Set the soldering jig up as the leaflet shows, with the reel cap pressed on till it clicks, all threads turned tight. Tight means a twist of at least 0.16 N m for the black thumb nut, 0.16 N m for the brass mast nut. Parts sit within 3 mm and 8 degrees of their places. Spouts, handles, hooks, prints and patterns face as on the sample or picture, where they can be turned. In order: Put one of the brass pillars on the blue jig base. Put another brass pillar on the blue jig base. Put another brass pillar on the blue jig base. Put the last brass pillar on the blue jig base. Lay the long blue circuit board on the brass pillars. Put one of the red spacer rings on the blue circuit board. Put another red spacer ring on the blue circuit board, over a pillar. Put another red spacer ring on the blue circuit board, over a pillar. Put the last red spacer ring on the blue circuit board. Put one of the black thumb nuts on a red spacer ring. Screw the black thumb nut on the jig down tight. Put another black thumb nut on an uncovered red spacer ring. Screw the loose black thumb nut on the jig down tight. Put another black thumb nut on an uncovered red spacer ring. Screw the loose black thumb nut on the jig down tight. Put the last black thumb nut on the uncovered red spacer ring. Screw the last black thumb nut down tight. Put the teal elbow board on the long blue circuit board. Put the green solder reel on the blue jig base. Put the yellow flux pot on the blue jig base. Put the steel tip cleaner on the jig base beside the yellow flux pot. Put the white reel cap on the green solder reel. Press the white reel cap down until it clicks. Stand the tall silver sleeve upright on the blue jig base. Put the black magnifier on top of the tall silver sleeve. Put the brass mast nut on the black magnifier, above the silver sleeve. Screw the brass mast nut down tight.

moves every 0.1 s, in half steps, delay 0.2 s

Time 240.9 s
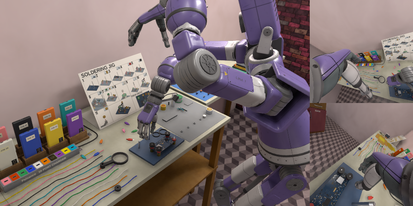C531 R498693506500600500442500418037t515521624i523572625m507573626r490541566e550626588 L499582489500600500598500482096t515512623i521394624m504394625r487393622e530578423

hold
B500504498
B501509496
B502515493
B503520491
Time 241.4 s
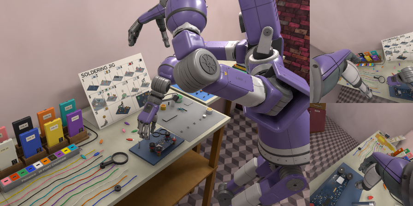C531 R498693506500600500442500419037t515521624i523572625m507573626r490541566e550626587 L498582489500600500598500481096t515512623i521394624m504394625r487393622e530578423

B503525489
B503530487
B504533486
B504536484
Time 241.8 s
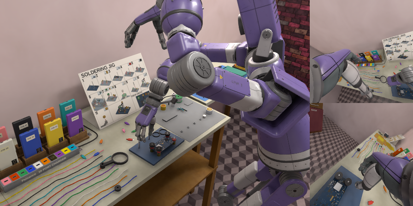C531 R496693501500600500439500420037t515521624i523572625m507573626r490541566e550626582 L495582483500600500598500479096t515512623i521394624m504394625r487393622e525578417

B505538483
B505539483
B505539483
B504537484
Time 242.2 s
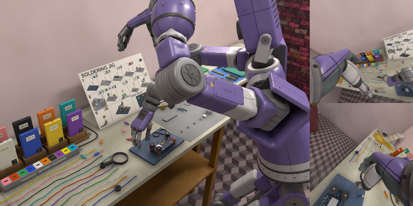C531 R491693491500600500435500424037t515521624i523572625m507573626r490541566e549626568 L490582473500600500596500474096t515512623i521394624m504394625r487393622e515578405

B504534484
B504532485
B503528487
B503524490
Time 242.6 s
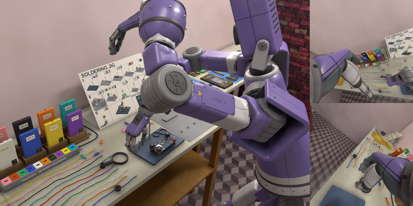C531 R487693484500600500432500426037t515521624i523572625m507573626r490541566e548626559 L485582466500600500595500470096t515512623i521394624m504394625r487393622e509578398

B502520492
B502514494
B501508496
hold
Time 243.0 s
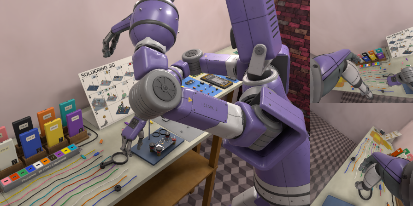C531 R484693478500600500430500428037t515521624i523572625m507573626r490541566e547626551 L481582460500600500594500467096t515512623i521394624m504394625r487393622e503578391

hold
hold
hold
hold
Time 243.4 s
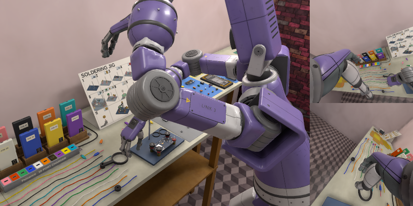C531 R484693478500600500430500429037t515521624i523572625m507573626r490541566e547626550 L481582460500600500594500467096t515512623i521394624m504394625r487393622e501578390

R493498486500492500500t500501500m500499500
R485496470500484500500
R471506448500474500500
R464520434500468500500
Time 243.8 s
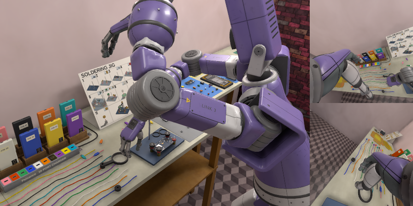C531 R483693476500600500433500426036t515521624i523572625m507572626r490541566e546626549 L481582460500600500594500467096t515512623i521394624m504394625r487393622e501578390

R462532425500464500500
R460532425500464500500
R462536427500464500500
R463536431500466502500
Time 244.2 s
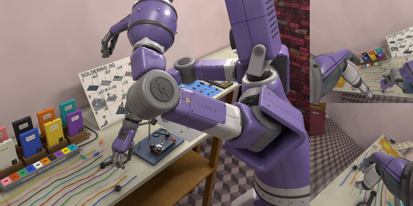C531 R476697462500600500451501413036t515522624i523572625m507572625r490541566e538630537 L481582460500600500594500467096t515512623i521394624m504394625r487393622e501578390

R472534446500472502500
R482528465500480502500
R491516486
hold
